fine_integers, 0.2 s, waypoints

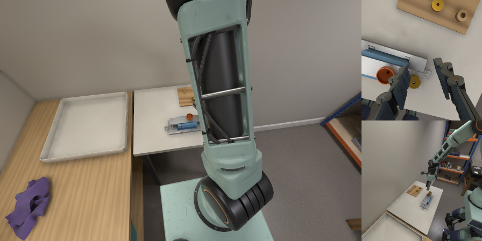R 459 -65 135, 11 -2 -99, 51 -86 7, 43. Base. Camera -10 122 713, 55 -10 -83, -19 -98 0
45933,-6493,13511,29800,8283,1576,4342,0,0,0

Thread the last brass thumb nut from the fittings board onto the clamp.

48248,-6627,13511,26630,14408,2191,4342,3,1,0
